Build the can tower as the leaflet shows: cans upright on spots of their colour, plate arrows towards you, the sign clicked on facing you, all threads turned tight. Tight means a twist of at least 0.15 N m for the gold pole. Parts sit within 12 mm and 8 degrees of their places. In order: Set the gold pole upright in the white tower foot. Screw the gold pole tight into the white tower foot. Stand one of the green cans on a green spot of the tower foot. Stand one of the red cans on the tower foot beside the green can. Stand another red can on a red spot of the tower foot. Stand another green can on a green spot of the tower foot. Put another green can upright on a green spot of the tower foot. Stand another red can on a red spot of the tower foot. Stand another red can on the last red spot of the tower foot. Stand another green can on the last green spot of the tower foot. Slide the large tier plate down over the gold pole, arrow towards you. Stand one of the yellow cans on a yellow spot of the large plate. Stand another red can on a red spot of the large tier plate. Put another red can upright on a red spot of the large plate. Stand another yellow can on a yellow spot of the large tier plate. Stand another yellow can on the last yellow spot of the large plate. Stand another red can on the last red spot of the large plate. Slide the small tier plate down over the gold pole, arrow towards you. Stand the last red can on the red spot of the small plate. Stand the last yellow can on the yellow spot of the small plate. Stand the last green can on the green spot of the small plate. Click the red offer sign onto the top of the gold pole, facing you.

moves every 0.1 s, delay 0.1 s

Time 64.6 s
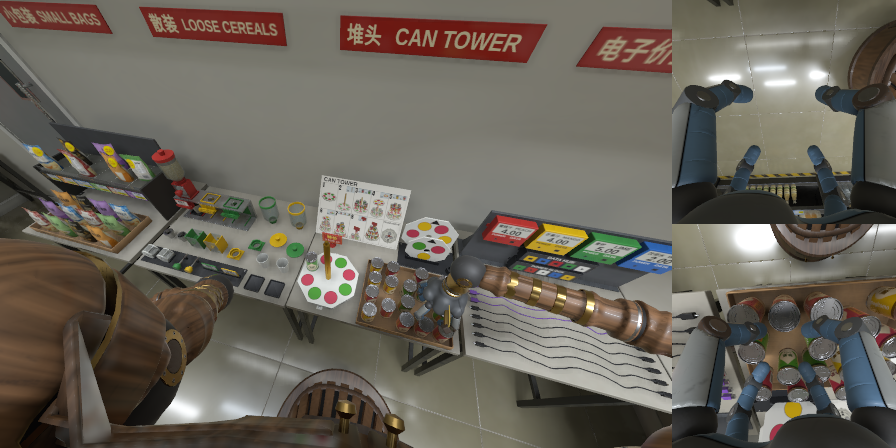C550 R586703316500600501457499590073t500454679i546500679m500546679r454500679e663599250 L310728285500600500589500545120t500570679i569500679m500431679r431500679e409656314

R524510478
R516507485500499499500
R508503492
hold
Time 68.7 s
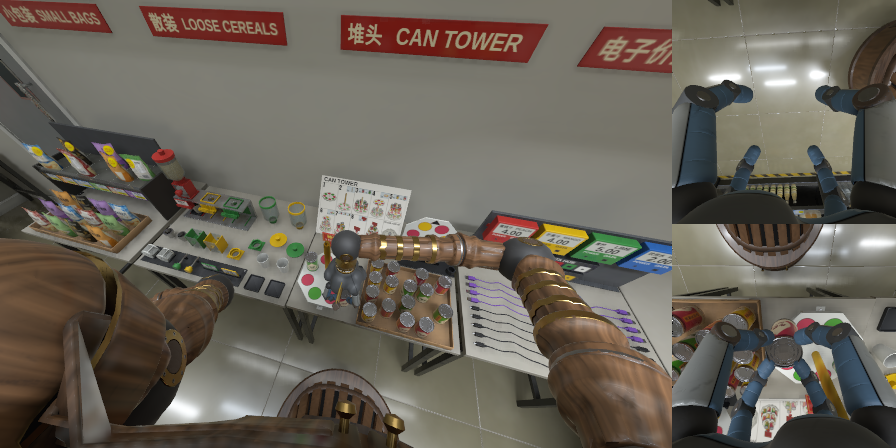C550 R502692332501600499450501587045t500468678i533500677m500533677r468500677e604615317 L310728285500600500589500545120t500570679i569500679m500431679r431500679e410656314

R451507518501499501500e450503516
R452507520e450501514
R454508523501499501500e451500511
R458509526e453499508
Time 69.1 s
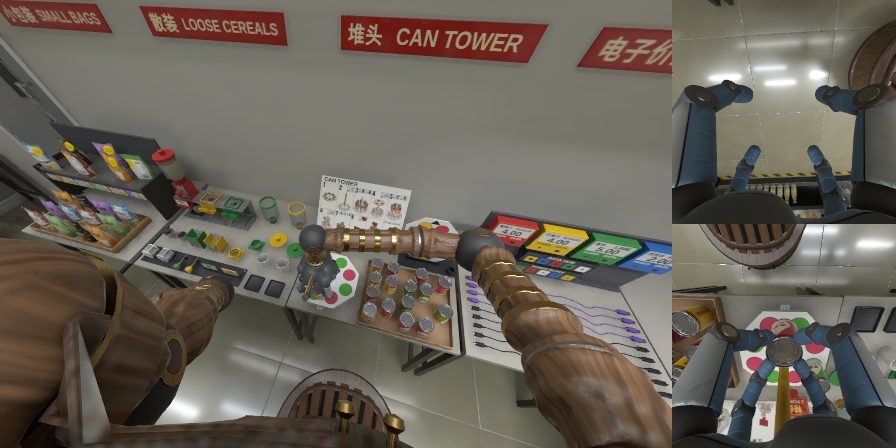C550 R480696341501600499449501586045t500468678i533500677m500533677r468500677e582616324 L310728285500600500589500545120t500570679i569500679m500431679r431500679e410656314

R467511530e460498506
R478513532
R494516532501501501500
R506518529501502501500
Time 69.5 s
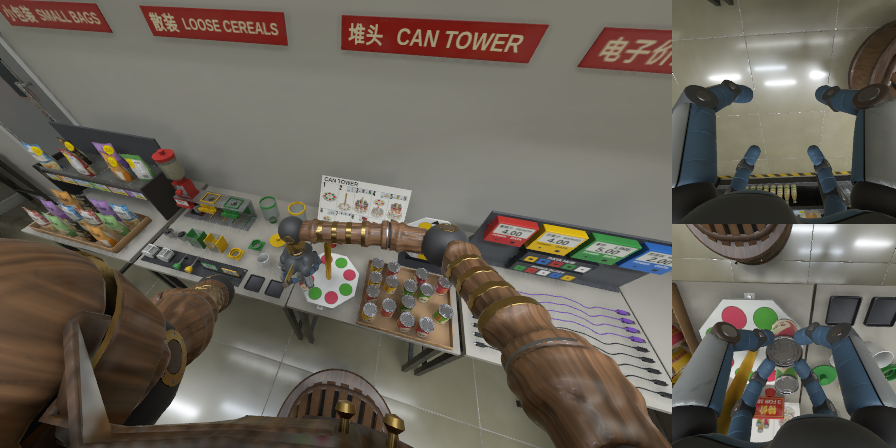C550 R465702353501600499449502586045t500468678i533500677m500533677r468500677e564615327 L311728285500600500589500545120t500570679i569500679m500431679r431500679e410656314

R509518519
R506516509
R503509502
Rt500518491i476499489m501476489r524499489
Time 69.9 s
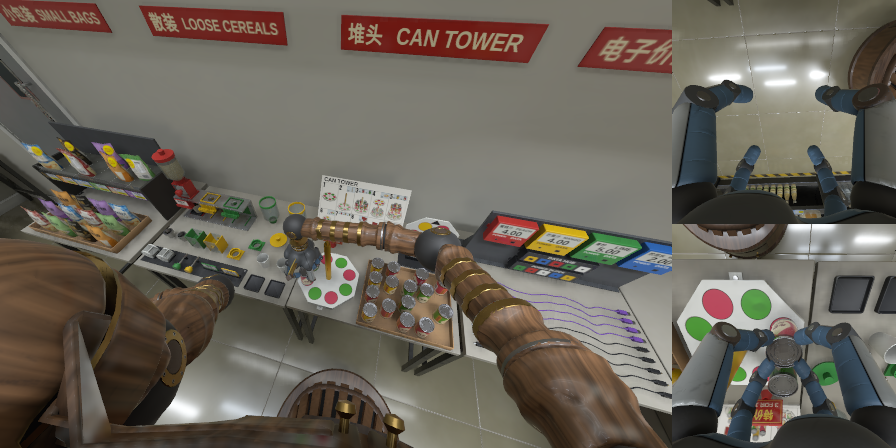C550 R466710362500600499450501587045t500468678i533500677m500533677r468500677e561618325 L310728284500600500589500545120t500570679i569500679m500431679r431500679e410656314

hold
hold
R502503499501501500500t500514493i482499492m501482492r518500492
Rt500505498i494500498m500494498r506500498
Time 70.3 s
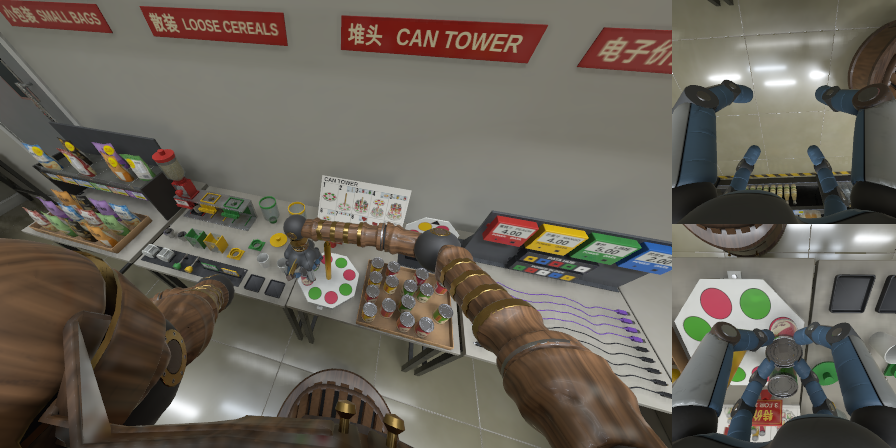C550 R466710362500600499450501587045t500468678i533500677m500533677r468500677e561618326 L310728285500600500589500545120t500570679i569500679m500431679r431500679e410656314

Rt500499500i501500500m500501500r499500500
R502501500t500499500i501500500m500501500r499500500
R501494499t500498500i501500500m500502500r498500500e500494503
R500484497500499500500t500498500i502500500m500502500r498500500
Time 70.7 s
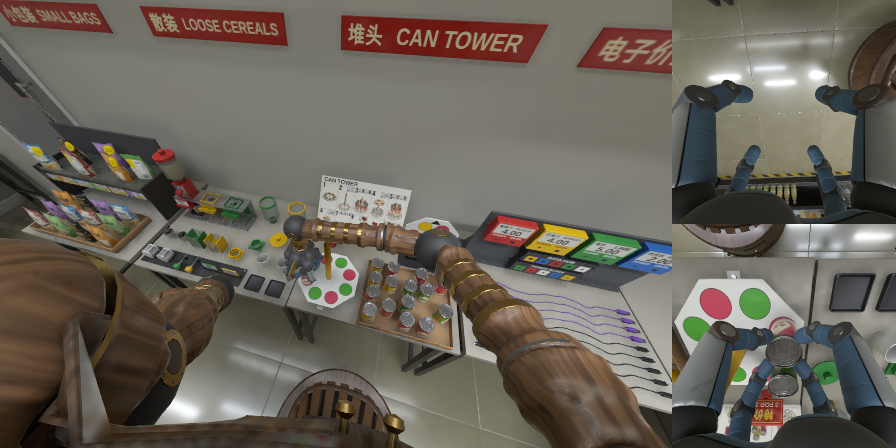C550 R466710362500600500451500587049t500466678i535500677m500535677r466500677e562618326 L310728285500600500589500545120t500570679i569500679m500431679r431500679e410656314

R493477489t500494500i506500500m500506500r494500500
R488477479500499500500t500490501i510500501m500509501r490500501
R495482470500498500500m500508501
R507488467i506500501m500506501e514500499
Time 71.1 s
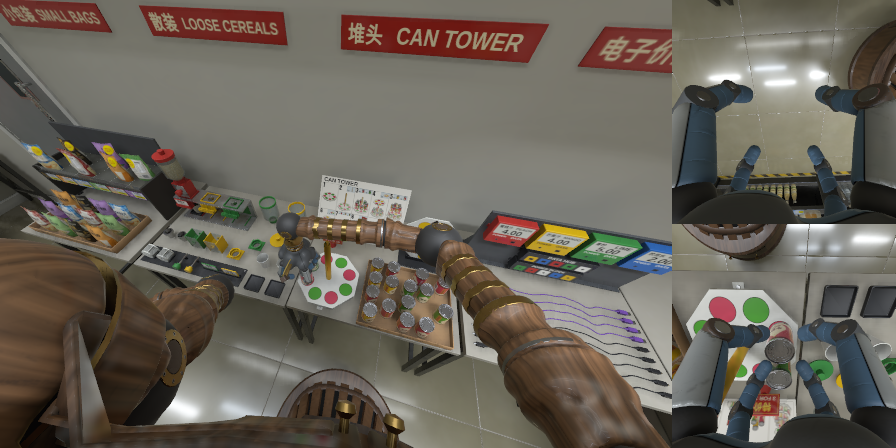C550 R463700354500600500449500586067t500456679i543500678m500543678r457500678e563615327 L311728285500600500589500545120t500570679i569500679m500431679r431500679e410656314

R524493467t500498500r497500501e528503496
R538496468499501500500e540506493
R547500470499502500500t500499500e547507489
R550501474499502500500e548506487
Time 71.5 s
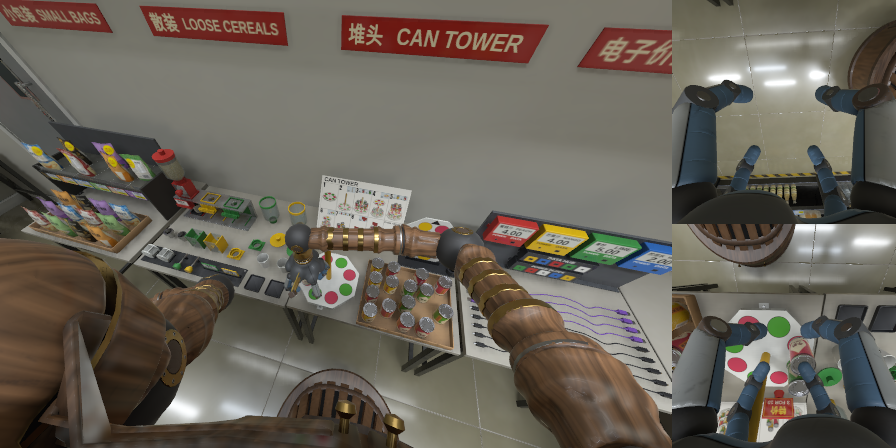C550 R477699340500600501450499586071t500454679i545500679m500545678r454500679e580617324 L311728285500600500589500545120t500570679i569500679m500431679r431500679e410656314

R552501478499502500500e549503485
R553501481499503499500
R554501483
R555502485499502499500e549498478
